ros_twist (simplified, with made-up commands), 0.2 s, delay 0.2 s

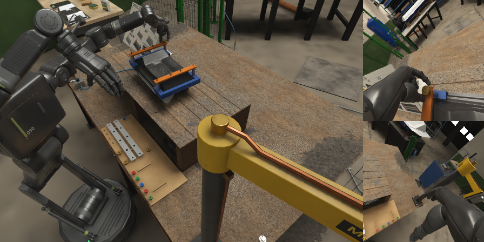R 430 71 639, 0 0 -100, 100 0 0, 96, tips 15 -12 123, 21 106 124, 4 106 125, -13 107 122, -28 104 102. L 292 836 396, 0 0 -100, -13 -99 0, 6, tips -2 -32 125, 31 -60 126, 6 -45 75, -10 -41 66, -22 -40 60. Base. Camera 885 -399 1090, -27 63 -73, 94 33 -5

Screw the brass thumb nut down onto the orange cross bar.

right_twist: {linear: {x: 0.000, y: 0.000, z: 0.000}, angular: {x: 0.00, y: 0.00, z: 0.00}}
right_gripper: {position: 0.096}
right_thumb: {thumb_x: 0.000, thumb_y: 0.000, thumb_z: 0.000}
right_index: {index_x: 0.000, index_y: 0.000, index_z: 0.000}
right_middle: {middle_x: 0.000, middle_y: 0.000, middle_z: 0.000}
right_ring: {ring_x: 0.000, ring_y: 0.000, ring_z: 0.000}
right_little: {little_x: 0.000, little_y: 0.000, little_z: 0.000}
left_twist: {linear: {x: 0.000, y: 0.000, z: 0.000}, angular: {x: 0.00, y: 0.00, z: 0.00}}
left_gripper: {position: 0.018}
left_thumb: {thumb_x: 0.036, thumb_y: 0.000, thumb_z: -0.003}
left_index: {index_x: -0.032, index_y: 0.004, index_z: -0.002}
left_middle: {middle_x: 0.000, middle_y: 0.000, middle_z: 0.000}
left_ring: {ring_x: 0.000, ring_y: 0.000, ring_z: 0.000}
left_little: {little_x: 0.000, little_y: 0.000, little_z: 0.000}
cmd_vel: {linear: {x: 0.000, y: 0.000}, angular: {z: 0.00}}
